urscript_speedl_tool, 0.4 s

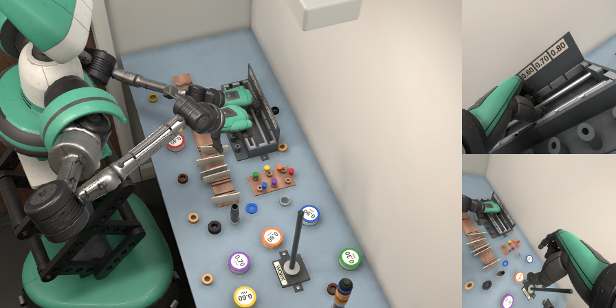R 0 1169 911, 8 100 -1, 73 -6 68, 40, tips 15 8 124, 15 84 125, 6 44 74, -9 41 66, -22 39 59. L 69 1514 1276, 44 89 12, -85 45 -27, 0, tips 15 -36 125, 16 -59 126, 7 -44 66, -10 -41 59, -21 -41 53. Base. Camera 1540, 0 80 60, 100 0 0

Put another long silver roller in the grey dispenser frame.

speedl(in_tool([0.041, 0.019, -0.007, -0.17, -0.13, -0.69]), a=5) # right
rq_move(212) # right
set_thumb([0.000, 0.029, 0.000]) # right
set_index([0.000, -0.038, 0.000]) # right
set_middle([0.000, 0.000, 0.000]) # right
set_ring([0.000, 0.000, 0.000]) # right
set_little([0.000, 0.000, 0.000]) # right
speedl(in_tool([-0.001, -0.011, -0.057, 0.00, 0.00, 0.00]), a=5) # left
rq_move(221) # left
set_thumb([-0.002, 0.014, -0.001]) # left
set_index([-0.003, -0.011, -0.001]) # left
set_middle([0.000, 0.000, 0.009]) # left
set_ring([0.001, 0.005, 0.010]) # left
set_little([-0.002, -0.002, 0.007]) # left
set_base([0.000, 0.000, 0.000])
